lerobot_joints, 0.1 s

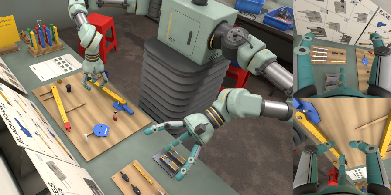R joints 94 40 -105 116 -121 95 -78, 431 -183 895, -3 -4 -100, 58 -81 2, 43, tips 0 -30 147, 26 15 146, -25 15 147. L joints 57 82 -56 129 -139 54 -5, 518 341 1039, 78 -25 -57, 32 -63 71, 142, tips 0 82 147, 71 -41 147, -71 -41 147. Torso joints 361. Base. Camera 855 556 1586, -54 -51 -67, -74 66 10
{"right_j1.pos": 93.7, "right_j2.pos": 40.2, "right_j3.pos": -105.4, "right_j4.pos": 116.2, "right_j5.pos": -121.2, "right_j6.pos": 95.1, "right_j7.pos": -78.5, "right_grip.pos": 31, "right_thumb_x.pos": 0.0, "right_thumb_y.pos": -30.3, "right_thumb_z.pos": 146.7, "right_index_x.pos": 25.7, "right_index_y.pos": 14.6, "right_index_z.pos": 146.4, "right_middle_x.pos": -25.3, "right_middle_y.pos": 14.5, "right_middle_z.pos": 146.5, "left_j1.pos": 57.5, "left_j2.pos": 82.0, "left_j3.pos": -56.2, "left_j4.pos": 128.8, "left_j5.pos": -138.7, "left_j6.pos": 54.3, "left_j7.pos": -4.7, "left_grip.pos": 100, "left_thumb_x.pos": 0.0, "left_thumb_y.pos": 82.0, "left_thumb_z.pos": 146.6, "left_index_x.pos": 71.1, "left_index_y.pos": -41.0, "left_index_z.pos": 146.5, "left_middle_x.pos": -71.1, "left_middle_y.pos": -41.0, "left_middle_z.pos": 146.5, "t1.pos": 360.7, "forward.pos": 0.0, "left.pos": 0.0, "turn_left.pos": 0.0}

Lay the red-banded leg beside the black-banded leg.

{"right_j1.pos": 91.6, "right_j2.pos": 41.2, "right_j3.pos": -102.3, "right_j4.pos": 110.2, "right_j5.pos": -122.5, "right_j6.pos": 97.9, "right_j7.pos": -59.3, "right_grip.pos": 31, "right_thumb_x.pos": 0.0, "right_thumb_y.pos": -30.6, "right_thumb_z.pos": 146.7, "right_index_x.pos": 25.2, "right_index_y.pos": 14.6, "right_index_z.pos": 146.4, "right_middle_x.pos": -25.2, "right_middle_y.pos": 14.9, "right_middle_z.pos": 146.5, "left_j1.pos": 57.4, "left_j2.pos": 82.0, "left_j3.pos": -56.2, "left_j4.pos": 128.8, "left_j5.pos": -138.7, "left_j6.pos": 54.2, "left_j7.pos": -4.7, "left_grip.pos": 100, "left_thumb_x.pos": 0.0, "left_thumb_y.pos": 82.0, "left_thumb_z.pos": 146.6, "left_index_x.pos": 71.1, "left_index_y.pos": -41.0, "left_index_z.pos": 146.5, "left_middle_x.pos": -71.1, "left_middle_y.pos": -41.1, "left_middle_z.pos": 146.5, "t1.pos": 360.7, "forward.pos": -0.1, "left.pos": 0.0, "turn_left.pos": 0.0}
